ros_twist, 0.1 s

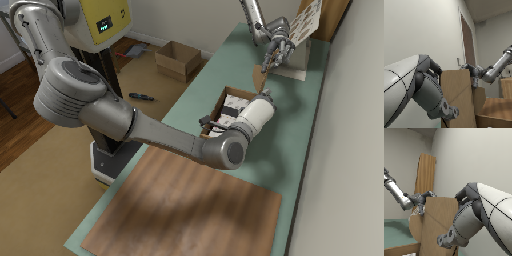R 717 -97 1051, -13 84 -53, 50 52 69, 41, tips 12 11 134, 16 90 136, 7 47 80, -11 44 71. L 712 94 1053, -7 -85 -53, -53 48 -70, 40, tips 12 -12 134, 16 -89 135, 7 -47 80, -11 -43 71. Base. Camera 771 -633 1525, -29 58 -76, 90 44 0

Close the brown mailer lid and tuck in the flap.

right_twist: {linear: {x: 0.000, y: 0.000, z: -0.006}, angular: {x: -0.01, y: -0.49, z: 0.27}}
right_gripper: {position: 0.039}
right_thumb: {thumb_x: -0.002, thumb_y: 0.020, thumb_z: 0.000}
right_index: {index_x: 0.000, index_y: -0.019, index_z: 0.000}
right_middle: {middle_x: 0.000, middle_y: 0.000, middle_z: 0.000}
right_ring: {ring_x: 0.000, ring_y: 0.000, ring_z: 0.000}
left_twist: {linear: {x: -0.019, y: 0.000, z: 0.000}, angular: {x: 0.08, y: -0.46, z: -0.09}}
left_gripper: {position: 0.039}
left_thumb: {thumb_x: 0.001, thumb_y: -0.025, thumb_z: 0.000}
left_index: {index_x: 0.000, index_y: 0.019, index_z: 0.000}
left_middle: {middle_x: 0.000, middle_y: 0.000, middle_z: 0.000}
left_ring: {ring_x: 0.000, ring_y: 0.000, ring_z: 0.000}
cmd_vel: {linear: {x: 0.000, y: 0.000}, angular: {z: 0.00}}
